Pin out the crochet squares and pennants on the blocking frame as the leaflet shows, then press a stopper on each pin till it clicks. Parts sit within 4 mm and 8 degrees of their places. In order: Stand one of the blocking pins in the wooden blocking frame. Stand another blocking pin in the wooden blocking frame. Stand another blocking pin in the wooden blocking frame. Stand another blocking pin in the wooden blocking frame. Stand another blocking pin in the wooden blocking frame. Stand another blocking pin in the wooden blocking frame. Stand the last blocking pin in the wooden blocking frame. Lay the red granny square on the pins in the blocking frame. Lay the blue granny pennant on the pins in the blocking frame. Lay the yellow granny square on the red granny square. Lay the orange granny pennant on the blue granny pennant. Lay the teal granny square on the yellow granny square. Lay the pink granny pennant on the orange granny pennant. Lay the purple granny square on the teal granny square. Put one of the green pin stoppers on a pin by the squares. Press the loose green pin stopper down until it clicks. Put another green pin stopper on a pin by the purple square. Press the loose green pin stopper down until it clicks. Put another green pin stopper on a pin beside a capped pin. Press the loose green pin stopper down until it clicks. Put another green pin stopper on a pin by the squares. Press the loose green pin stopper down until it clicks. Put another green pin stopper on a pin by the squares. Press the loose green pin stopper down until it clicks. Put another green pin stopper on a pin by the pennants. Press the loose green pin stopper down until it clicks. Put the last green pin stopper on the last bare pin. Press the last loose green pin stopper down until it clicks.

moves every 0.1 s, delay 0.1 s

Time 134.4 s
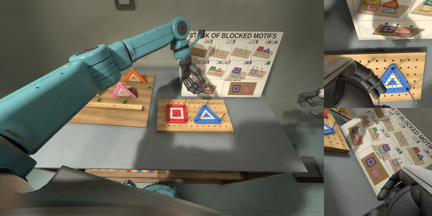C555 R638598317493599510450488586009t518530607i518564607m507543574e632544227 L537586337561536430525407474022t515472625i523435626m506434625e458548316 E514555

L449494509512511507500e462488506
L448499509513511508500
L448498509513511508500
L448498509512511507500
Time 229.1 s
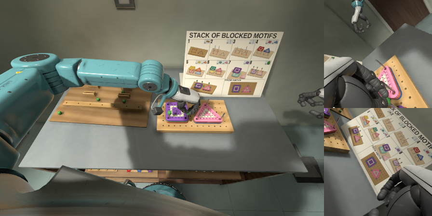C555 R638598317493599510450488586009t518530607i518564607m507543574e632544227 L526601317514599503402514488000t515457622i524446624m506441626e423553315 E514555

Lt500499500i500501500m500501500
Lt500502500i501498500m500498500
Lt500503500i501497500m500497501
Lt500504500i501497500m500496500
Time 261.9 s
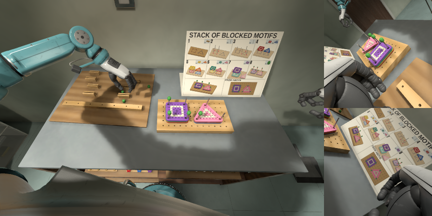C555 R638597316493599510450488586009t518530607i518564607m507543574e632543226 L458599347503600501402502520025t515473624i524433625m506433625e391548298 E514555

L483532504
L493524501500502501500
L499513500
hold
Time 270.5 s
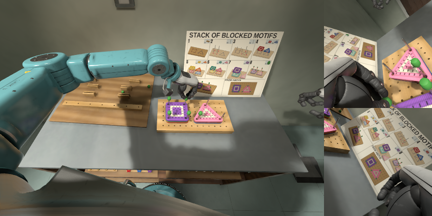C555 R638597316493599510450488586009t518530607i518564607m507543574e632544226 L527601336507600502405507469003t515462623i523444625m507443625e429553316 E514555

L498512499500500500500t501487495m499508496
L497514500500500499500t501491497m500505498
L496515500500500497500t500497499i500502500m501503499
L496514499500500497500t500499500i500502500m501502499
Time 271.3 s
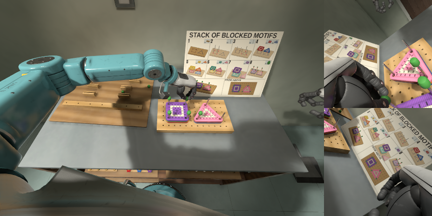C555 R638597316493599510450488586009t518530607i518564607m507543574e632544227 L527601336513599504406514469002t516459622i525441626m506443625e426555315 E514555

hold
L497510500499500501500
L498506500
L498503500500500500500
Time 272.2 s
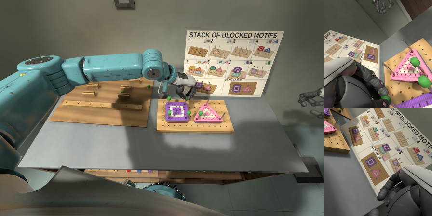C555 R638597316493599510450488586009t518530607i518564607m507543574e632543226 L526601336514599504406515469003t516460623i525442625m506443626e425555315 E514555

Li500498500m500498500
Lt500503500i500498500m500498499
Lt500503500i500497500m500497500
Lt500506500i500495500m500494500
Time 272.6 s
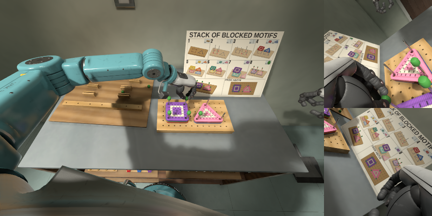C555 R638597316493599510450488586009t518530607i518564607m507543574e632543226 L526601336514599504406514469006t516462623i525440625m506441626e425555315 E514555

Lt500507501i499495500m500494500
Li499498500m500497500
hold
Lt500502501
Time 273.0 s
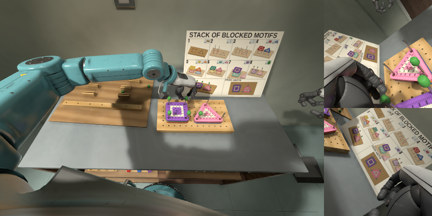C555 R638597316493599510450488586009t518530607i518564607m507543574e632543226 L526601336514599504406514469018t516468624i524435626m506435625e425555314 E514555

hold
hold
L500490500t500503500i500498500m500498500
L500479500
L498467500500498500500i500498500
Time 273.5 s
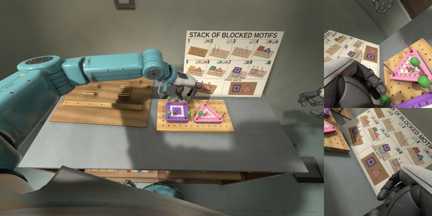C555 R638597316493599510450488586009t518530607i518564607m507543574e632543226 L526600336514599504406514469021t515471625i524435625m506435626e425554315 E514555

L496463502500496500500
L490474504499490500500
L484490506498484500500e488493498
L481501506498481500500
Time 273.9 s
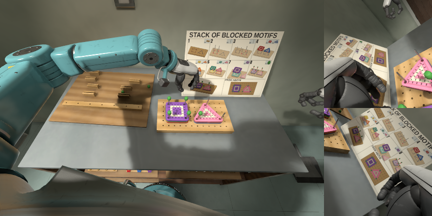C555 R638597316493599510450488586009t518530607i518564607m507543574e632543226 L524587337513599505408514462025t515473624i524433625m506434626e423549316 E514555

L481504506499481500500
L481505506499481500500
L481504507499481500500
L481505507498480500500
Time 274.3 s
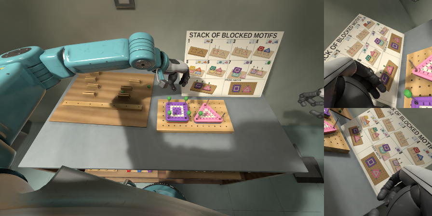C555 R638597316493599510450488586009t518530607i518564607m507543574e632543226 L516588340512599506422513438025t515473624i524433625m506434626e418549314 E514555

L481505507498480500500
L482505506499481500500
L481505506499481500500
L481504507499480500500
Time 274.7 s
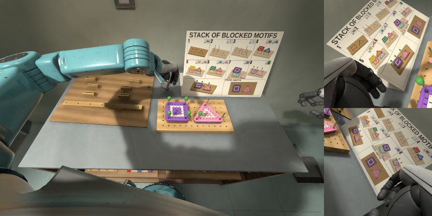C555 R638597316493599510450488586009t518530607i518564607m507543574e632543226 L508590342511599507443512419025t515473624i524433626m506434626e415552312 E514555

L481504507498480500500e498500499
L481505506498481501500
L481505506499481501500
L482505506499481500500
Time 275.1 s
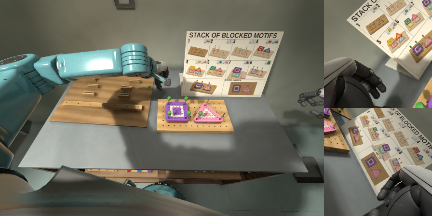C555 R638597316493599510450488586009t518530607i518564607m507543574e632543226 L499592345509599508469510405025t515473624i524433625m506434626e414552312 E514555

L482504507499481500500
L481505507498480500500
L481505507498480500500
L481505507498481500500
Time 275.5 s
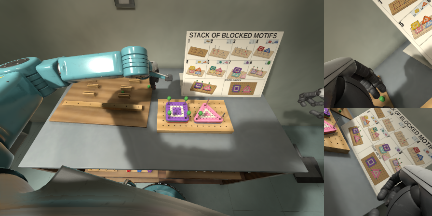C555 R638597316493599510450488586009t518530607i518564607m507543574e632543226 L491594348507599508497508400025t515473624i524433626m506434626e414554311 E514555

L481504506499481501500e502500501
L481505506499481501500e503499501
L482504507499481500500
L481504507498480500500
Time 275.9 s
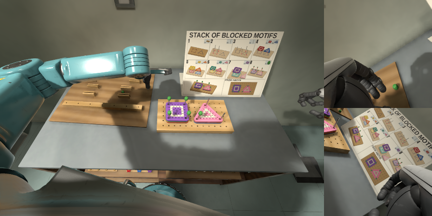C555 R638597316493599510450488586009t518530607i518564607m507543574e632543226 L483596351505600507525506403025t515473624i524433626m506434626e415555311 E514555

L481505507498480500500
L481505507499481501500
L481504507499481501500
L481504507499480500500e502499502
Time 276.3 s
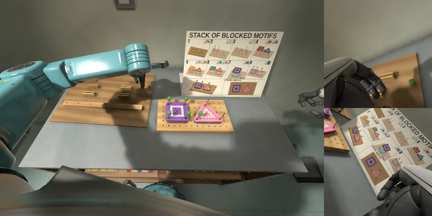C555 R638598316493599510450488586009t518530607i518564607m507543574e632544226 L475598354503600506552504415025t515473624i524433626m506434626e416557311 E514555

L481505507498480500500e501491504
L481505507498481500500e500486504
L481504507499481500500e500485504
L481504506499481500500e501485504
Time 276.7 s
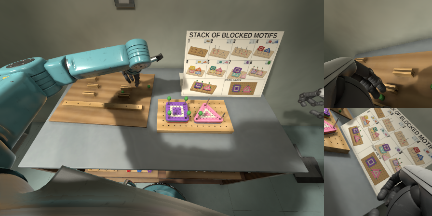C555 R638597316493599510450488586009t518530607i518564607m507543574e632543226 L467600357502600504574501433025t515473624i524433626m506434626e417554312 E514555

L481504507498481500500e503485505
L481504507498480500500e502485504
L481505507499480500500e503486504
L481504507499481500500e503486503
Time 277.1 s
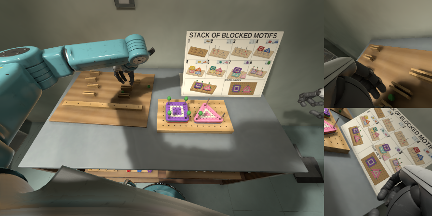C555 R638597316493599510450488586009t518530607i518564607m507543574e632543226 L459601360501600502590500457025t515473624i524433626m506434626e417548314 E514555

L481505507498481500500e504487503
L482509506498482500500e505492503
L485514505499485500500e506497503
L490518504500491500500e505503501
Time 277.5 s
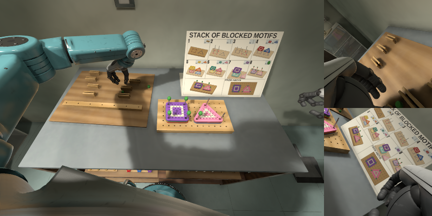C555 R638597316493599510450488586009t518530607i518564607m507543574e632543226 L451604362501600500599499484025t515473624i524433626m506434626e419543315 E514555

L496519502500496500500
L499514500
hold
hold
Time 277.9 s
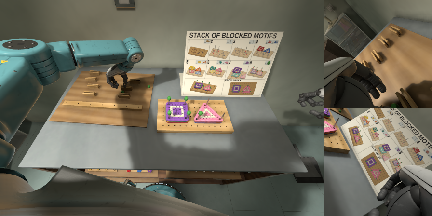C555 R638598316493599510450488586009t518530607i518564607m507543574e632544226 L448612363501600500600499493025t515473624i524433625m506434626e421545316 E514555

hold
L500506499
L501513498
L502517497500500501500
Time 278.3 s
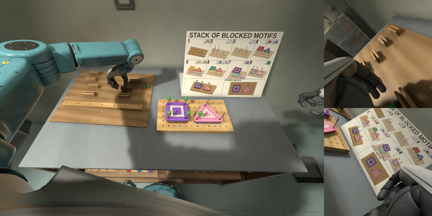C555 R638598316493599510450488586009t518530607i518564607m507543574e632544226 L448613363501600500600499492025t515473624i524433626m506434626e421546315 E514555

L501517498
L501515499
L500512500
L500507500
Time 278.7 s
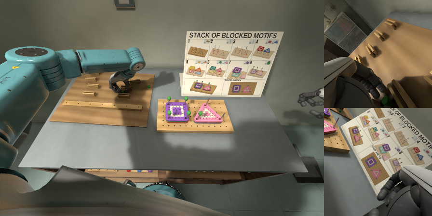C555 R638598316493599510450488586009t518530607i518564607m507543574e632544226 L449620363500600500600500492025t515473624i524433626m506434626e422549315 E514555

hold
hold
L500500500t500496500i500503500m500503500
Lt500494500i500505500m500506500
Li500506500
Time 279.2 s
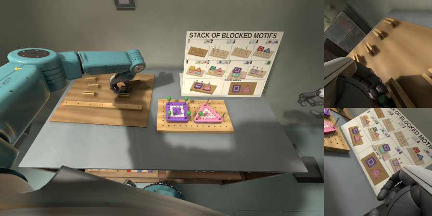C555 R638598316493599510450488586009t518530607i518564607m507543574e632544226 L449621363500600500600500492024t515472624i524434626m506434626e423550315 E514555

Lt500495500i500506500m500506500
Lt500496500i500506500m500506500
Lt500496500i500506500m500506500
Lt500498499i500502499m500501499
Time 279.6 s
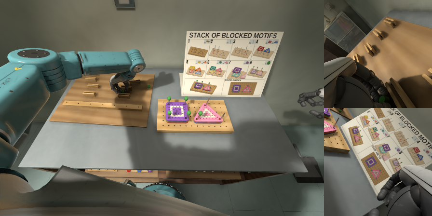C555 R638598316493599510450488586009t518530607i518564607m507543574e632544226 L449621363500600500600500492011t515467625i524441626m506441626e423550315 E514555

Lt500494498i499502499m500502498
Lt501490497i499503499m500503498
hold
Li499505498m500504498
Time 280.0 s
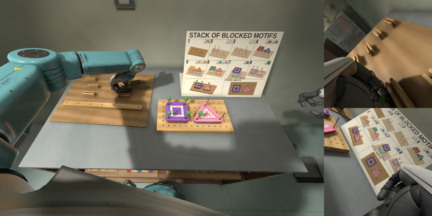C555 R638598316493599510450488586009t518530607i518564607m507543574e632544226 L448621363500600500600500492009t515466624i524442626m506442625e423550315 E514555

hold
hold
L500490500
L502480500
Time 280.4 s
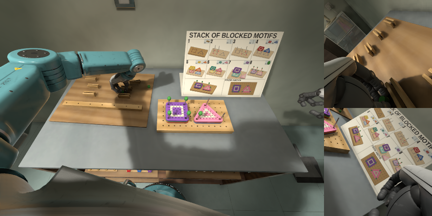C555 R638598316493599510450488586009t518530607i518564607m507543574e632544226 L448621363500600500600500492008t516465624i524442625m507443625e423550315 E514555

L509475498500505500500
L517476496500510500500e500485503
L524482494500515500500e503487503
L530488492500518500500e507491503
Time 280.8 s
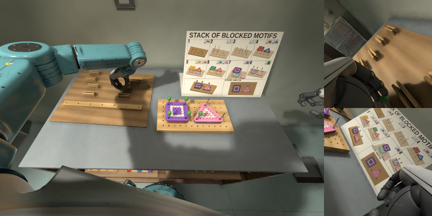C555 R638598316493599510450488586009t518530607i518564607m507543574e632544226 L452612362500600500599500485008t516465624i524442625m507443625e422546316 E514555

L532491491500519500500
L532492492500519500500
L532491492500519500500
L532491492500519500500
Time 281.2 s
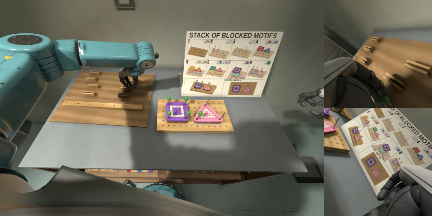C555 R638598316493599510450488586009t518530607i518564607m507543574e632544226 L465608358500600500591500459008t516465624i524442625m507443625e425543317 E514555

L531492492499519500500
L531492492500519500500
L532491492500518499500e512491503
L532491492500518499500
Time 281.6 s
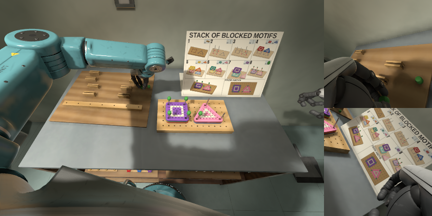C555 R638598316493599510450488586009t518530607i518564607m507543574e632544226 L478604355499600500576501436008t516465624i524442625m507443625e430541318 E514555

L532491492500519500500
L531491492500519500500
L532492492500519500500
L531492492500519500500
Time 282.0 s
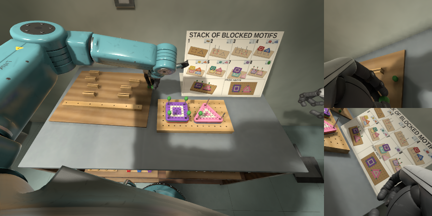C555 R638597316493599510450488586009t518530607i518564607m507543574e632543226 L492600351500600500556501417008t516466624i524442625m507443625e436538319 E514555

L532491492500519499500e513491501
L532491492500519499500
L531491492500519500500
L531491492500519500500
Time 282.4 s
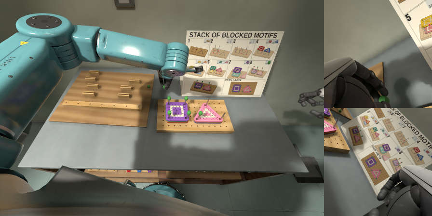C555 R638597316493599510450488586009t518530607i518564607m507543574e632543226 L506596348500600500531500405008t516466624i524442625m507443625e441535319 E514555

L531492492499519500500
L532492492499519499500
L532491492500519499500e514493499
L531491492501519500500e514492498
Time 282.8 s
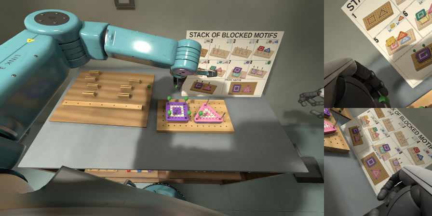C555 R638597316493599510450488586009t518530607i518564607m507543574e632543226 L519592344500600500503500400008t516466624i524442625m507443625e447533319 E514555

L531491492500519500500e514494498
L532491492500519499500
L532492492500519499500
L532491492500519499500
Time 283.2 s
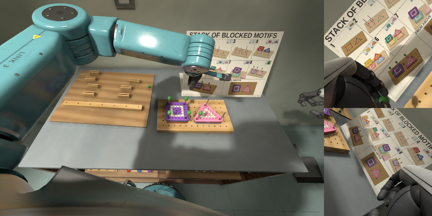C555 R638597316493599510450488586009t518530607i518564607m507543574e632543226 L532589341500600500475500403008t516466624i524442625m507443625e453531318 E514555

L531492492500518500500
L530495492500518500500
L528508493500517499500e515505496
L523521494500514499500
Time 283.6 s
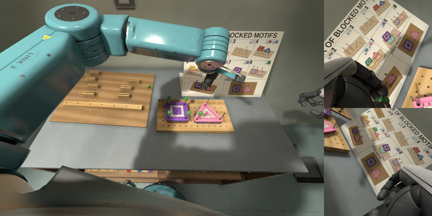C555 R638597316493599510450488586009t518530607i518564607m507543574e632543226 L546586337499600500450500413008t516466624i524442625m507443625e460531317 E514555

L513526497500508500500
L505523499
L501513500
L499505500500500499500
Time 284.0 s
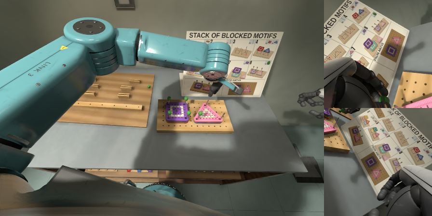C555 R638598316493599510450488586009t518530607i518564607m507543574e632544226 L552595336500600500439500421008t516466624i524442625m507443625e464536316 E514555

hold
L500500500
hold
hold
L500505500
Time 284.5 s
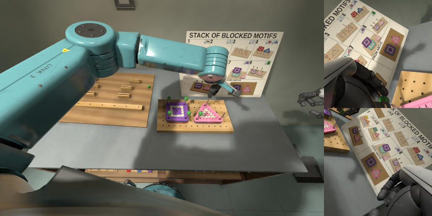C555 R638598317493599510450488586009t518530607i518564607m507543574e632544226 L552596336500600500439500421008t516466624i524442625m507443625e464537316 E514555

L500510499
L500511499
L500509500
L500507500
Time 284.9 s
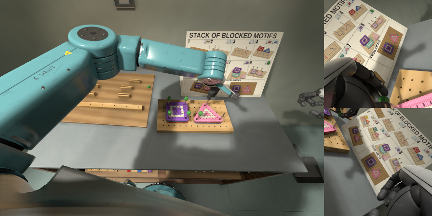C555 R638598316493599510450488586009t518530607i518564607m507543574e632544226 L552600336500600500439500421008t516466624i524442625m507443625e464539316 E514555

L500506499
L500504499
hold
hold
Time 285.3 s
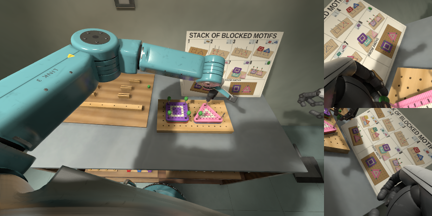C555 R638598317493599510450488586009t518530607i518564607m507543574e632544226 L552602336500600500439500421008t516466624i524442625m507443625e464541315 E514555

hold
Lt500496499i500502500m500502500
Lt499500500i500501500m500501500
Lt500501500i500499500m500499500
Lt500502500i500498500m500498500
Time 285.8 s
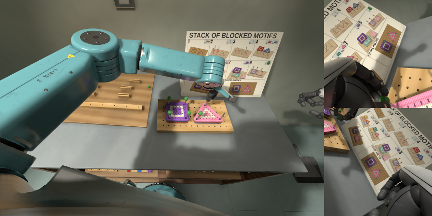C555 R638598317493599510450488586009t518530607i518564607m507543574e632544226 L552602336500600500439500421009t515466625i525442626m507442626e464541315 E514555

Lt500502500i500497500
Lm500498500
Lm500498500
Lt500500499
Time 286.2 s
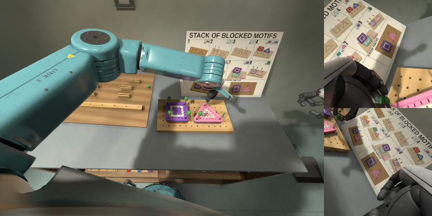C555 R638598317493599510450488586009t518530607i518564607m507543574e632544227 L552602336500600500439500421014t515469625i524439626m507440626e464541315 E514555

L500499500502500500500i499499500
L499496499505500497500
L498495499505500496500t500496500i500505499m500505499e494496503
L498497499503500498500t500497501i500505500
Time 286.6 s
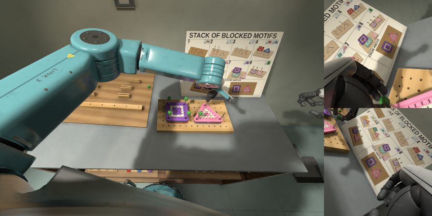C555 R638598317493599510450488586009t518530607i518564607m507543574e632544226 L552601335502600503439504421015t515468624i524438626m507438626e463540316 E514555

Lt500497501i500504500
L501500500t500499500i500501500m500501500
Lt500495498i499503499m500503499
Lt501492498i499504499m499504499
